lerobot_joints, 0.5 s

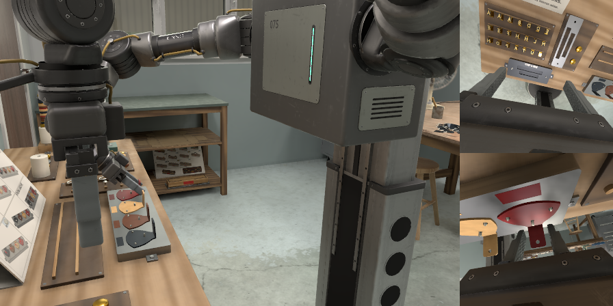R joints 85 30 -135 72 -79 39 -56, 384 -390 32, -70 3 -72, -4 -100 0, 42. L joints 117 31 -115 101 -75 20 158, 536 249 272, 0 0 -100, 0 -100 0, 110. Torso joints 733. Base. Camera 540 655 450, -38 -88 -29, -92 39 1
{"right_j1.pos": 84.7, "right_j2.pos": 30.4, "right_j3.pos": -135.1, "right_j4.pos": 71.9, "right_j5.pos": -78.7, "right_j6.pos": 39.3, "right_j7.pos": -56.2, "right_grip.pos": 38, "left_j1.pos": 116.5, "left_j2.pos": 30.5, "left_j3.pos": -115.4, "left_j4.pos": 101.0, "left_j5.pos": -74.6, "left_j6.pos": 20.1, "left_j7.pos": 158.1, "left_grip.pos": 100, "t1.pos": 733.5, "forward.pos": 0.0, "left.pos": 0.0, "turn_left.pos": 0.0}

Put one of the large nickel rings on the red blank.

{"right_j1.pos": 95.6, "right_j2.pos": 48.8, "right_j3.pos": -126.5, "right_j4.pos": 99.4, "right_j5.pos": -73.6, "right_j6.pos": 17.5, "right_j7.pos": -41.3, "right_grip.pos": 28, "left_j1.pos": 116.5, "left_j2.pos": 30.4, "left_j3.pos": -115.4, "left_j4.pos": 100.7, "left_j5.pos": -74.6, "left_j6.pos": 20.2, "left_j7.pos": 158.0, "left_grip.pos": 100, "t1.pos": 733.5, "forward.pos": 0.0, "left.pos": 0.0, "turn_left.pos": 0.0}
